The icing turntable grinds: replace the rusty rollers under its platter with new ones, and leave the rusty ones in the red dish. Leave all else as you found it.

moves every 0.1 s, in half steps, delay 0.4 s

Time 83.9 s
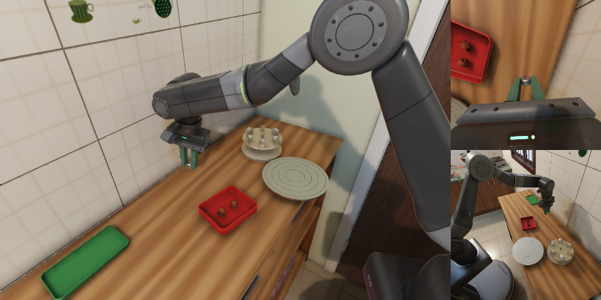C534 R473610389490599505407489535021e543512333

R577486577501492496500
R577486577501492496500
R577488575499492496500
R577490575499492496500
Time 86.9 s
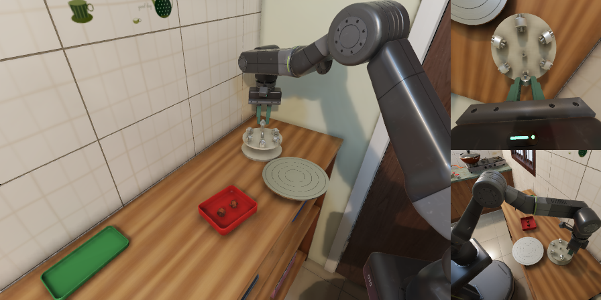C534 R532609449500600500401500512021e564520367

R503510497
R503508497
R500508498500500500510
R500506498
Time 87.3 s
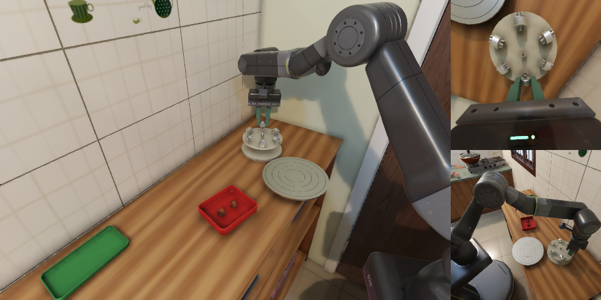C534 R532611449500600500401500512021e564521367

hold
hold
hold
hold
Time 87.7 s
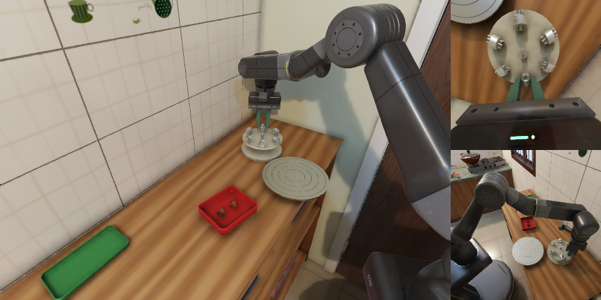C534 R532614449500600500401500512021e563522368

hold
hold
R500478498
R503460495501500504500
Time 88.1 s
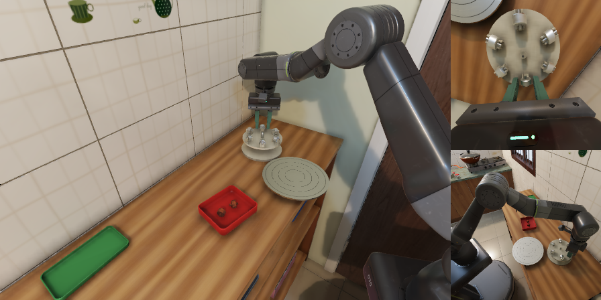C534 R532614449500600500401500512031e563522368

R513458480505500515500
R525468465506502528500
R536478451507504534500
R544490440508504537487
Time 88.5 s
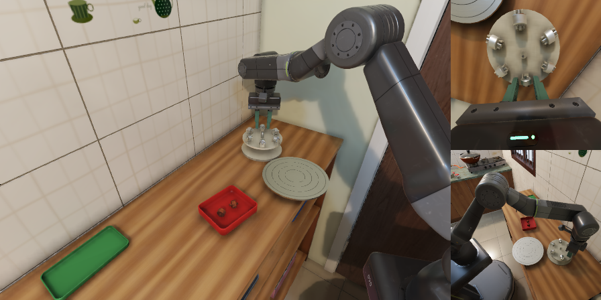C534 R532613449500600500401500512031e563522368

R548498435508502537500
R549498431508502537500
R551500430506504536500
R553502430506504536500
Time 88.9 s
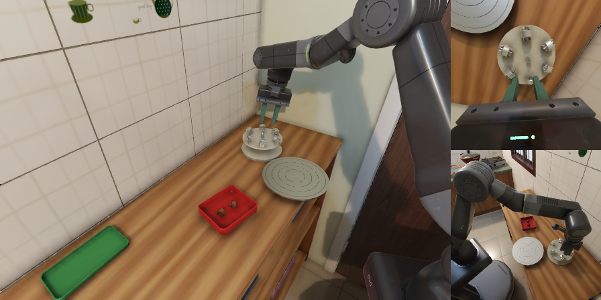C534 R536606443483598504403482513031e573510359

R553504430506502536500
R553506428508502537500
R554506426508502537500
R554504426506504536500
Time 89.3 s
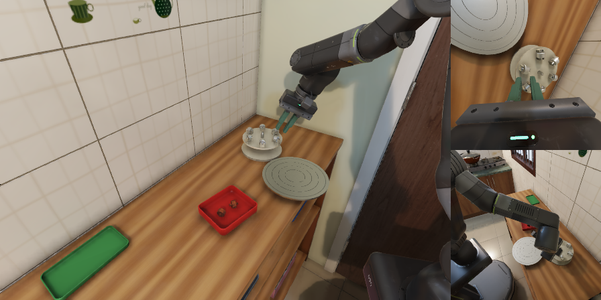C534 R546606428457590511411456514018e587499348

R553504428506502536500
R553506430506502536500
R550510433508502539500
R547514437508502539500
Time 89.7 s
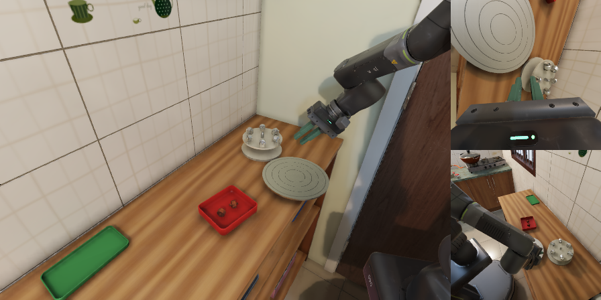C534 R558608413435574517427433512018e598494341

R544518440508502537500
R542520442508502537500
R539526447508502537500
R535534455506502536500
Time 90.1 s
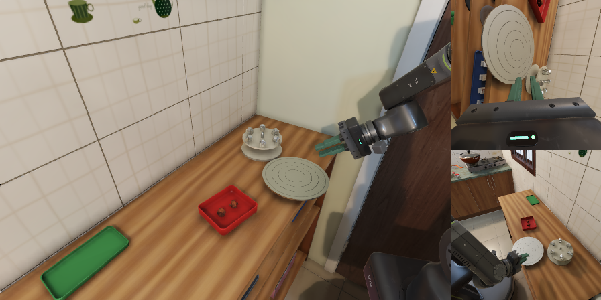C534 R569609398418552522449415510018e610494343

R526540465507502534500
R518544475507502532500
R507542485505502524500
R499534494503502515500
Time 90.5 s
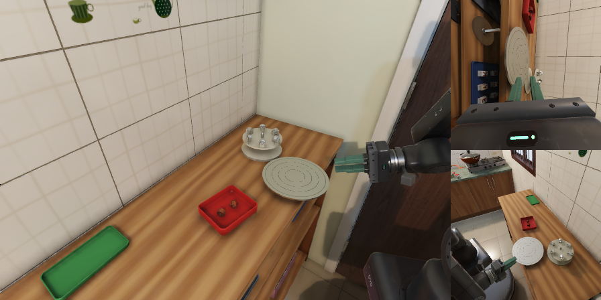C534 R579614386407526527474404505018e626505358

R495518497503500507500
R494506499
hold
hold
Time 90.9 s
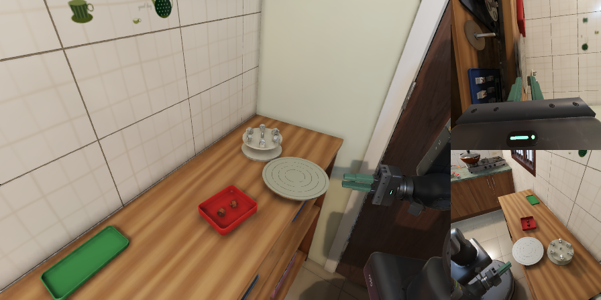C534 R583623381405503530497400501018e643527376

hold
hold
hold
R496500501
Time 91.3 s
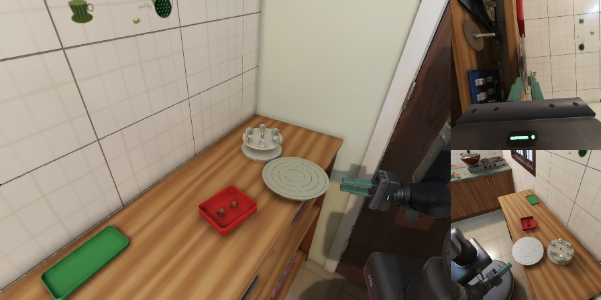C534 R583625381404500530500400500018e644532380

hold
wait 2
R481500504
R461500510
R446500512
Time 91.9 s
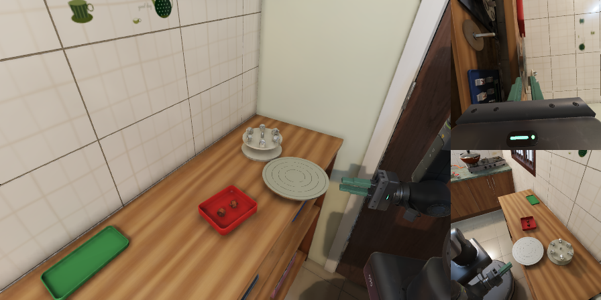C534 R582625381404500529500400500018e644532380

R442500513
R450500513
R463500510
R481498504
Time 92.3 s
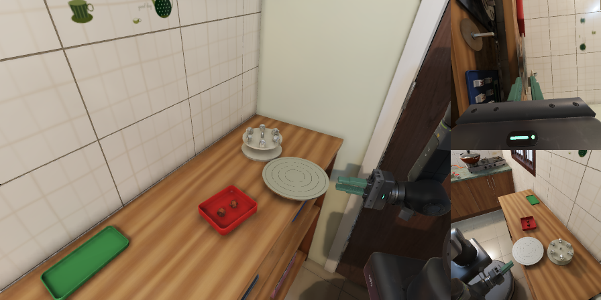C534 R579625382404500529500400500018e640532382

hold
R498500498
R498500498500500500482
hold
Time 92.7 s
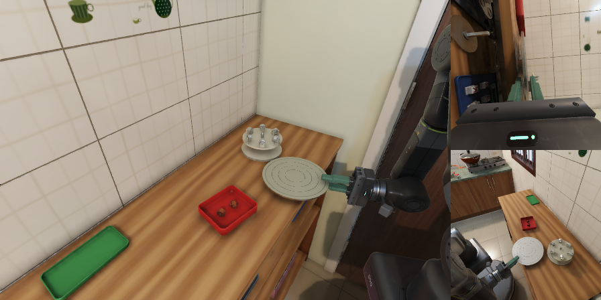C534 R568625385404500529500400500018e630532385

hold
hold
hold
hold
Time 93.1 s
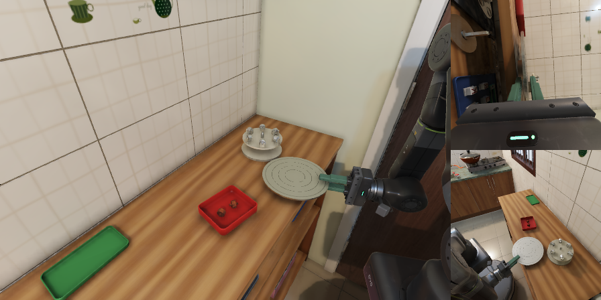C534 R567625386404500530500400500018e629532385

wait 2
R500484500
R500468500
R494442507502504502500
R488424518501506504500
R476416542501508504500
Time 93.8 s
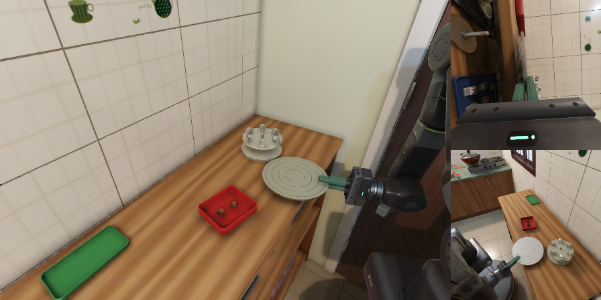C534 R567625385404500530500400500005e629532385

R467422564501510504500
R457440580503510505500
R451456589503508505500
R450468595501508504500
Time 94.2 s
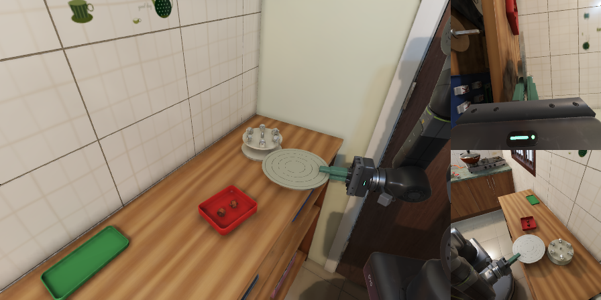C534 R566615388405502532498400501005e625519376

R449476597502508502500
R452490594503508503500
R456502584503508505500
R471516555501506504500
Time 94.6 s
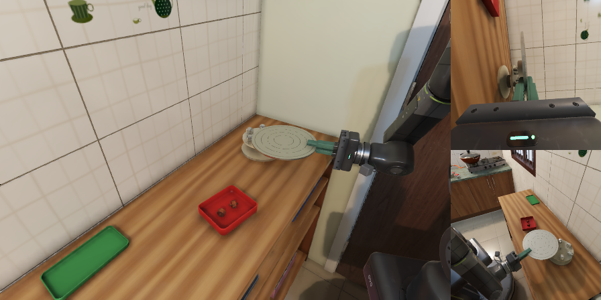C534 R558602404408501538499400501005e614508365

R486526526502504502500
R498520508
R500508502
R500500498
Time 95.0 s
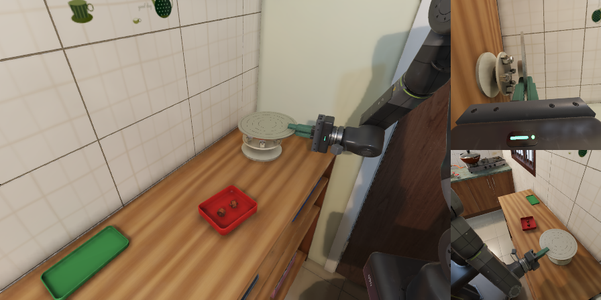C534 R548600424410501544499400500005e607510368

R500498498503500505500
hold
hold
hold
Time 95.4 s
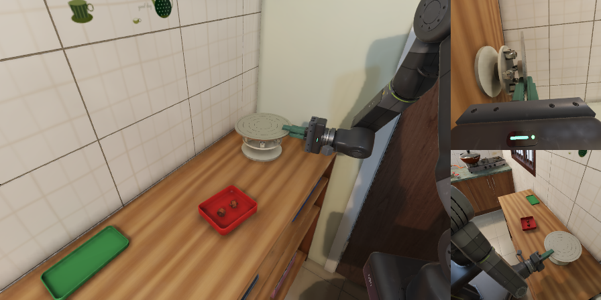C534 R546604428411501546499400501005e605513372

R500496498501500504500
R500498498
R500502498503500505500
R500504498
R500506498
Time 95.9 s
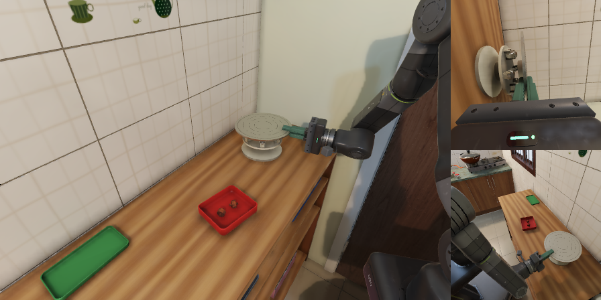C534 R546604428411500546499400500005e605514372

R498506498
R498508498
R500508498
R500508498
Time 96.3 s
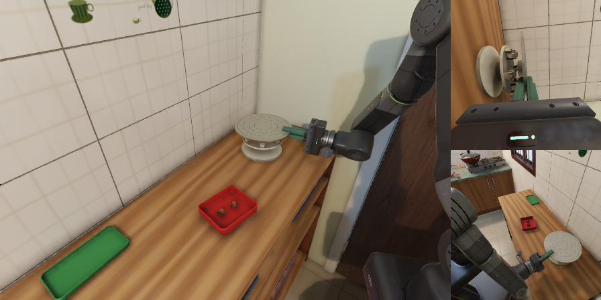C534 R546605428411499546500400500005e605515374

R500506498
R500506498
R500506498500500500519
R500504498
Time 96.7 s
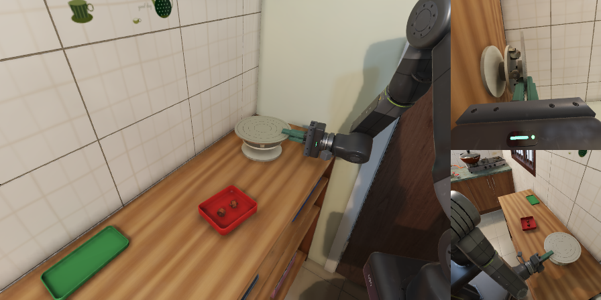C534 R546608428411499546501400500005e605517376

hold
hold
hold
hold
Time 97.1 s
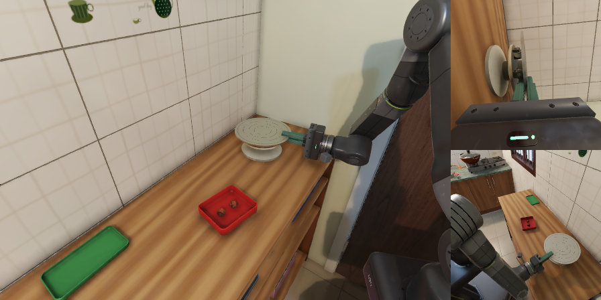C534 R546610428411500546500400500005e605518377

hold
hold
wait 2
R501498496
hold
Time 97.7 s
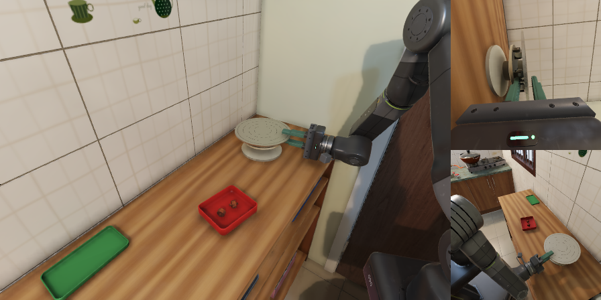C534 R546610428411499546501400500024e605519378

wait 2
R512500491
R528498484
R542498477
R549494474500500500540
R551480473500500500540
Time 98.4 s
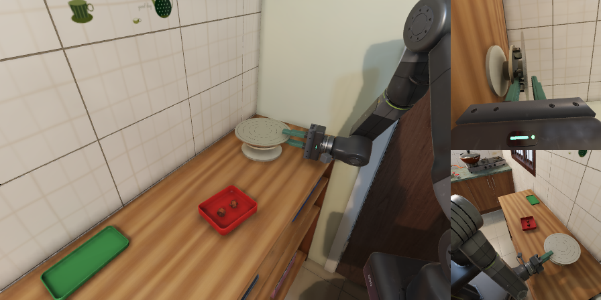C534 R546610427411499546501400500024e606519377

R551462473500500500540
R549452472500500500540
R547452474500500500540
R535462479502500500530
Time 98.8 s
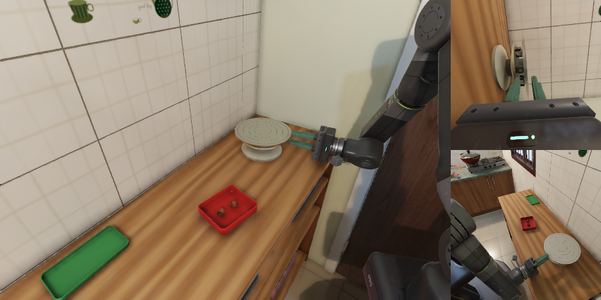C534 R554610423411500546500400500024e611518376

R524474487
R510488494
R501496496
hold
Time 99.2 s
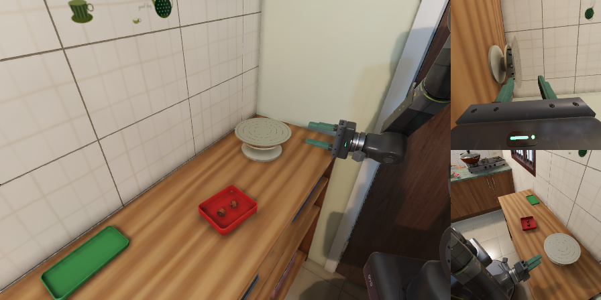C534 R565601418411500546500400500062e618510367

hold
hold
hold
hold
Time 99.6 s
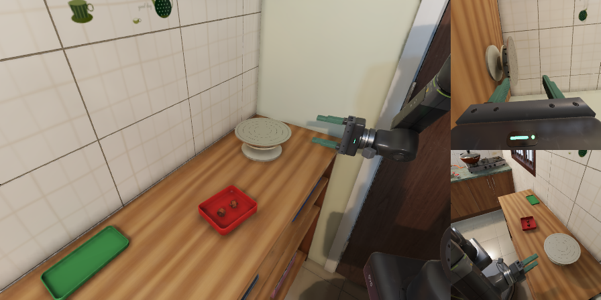C534 R569598416411499546501400499070e619507363

hold
hold
hold
hold
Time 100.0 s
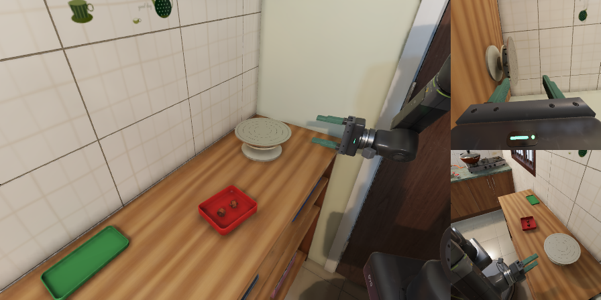C534 R569598416411499546501400499070e619507363

hold
hold
hold
hold
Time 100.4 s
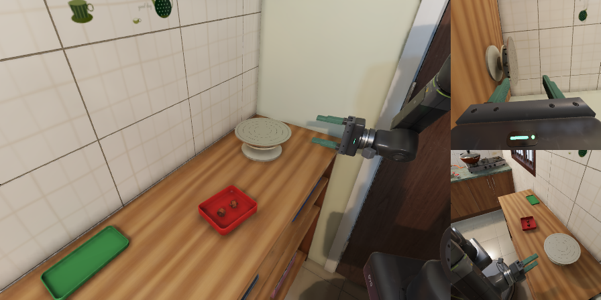C534 R569598416411499546501400499070e619507363

done
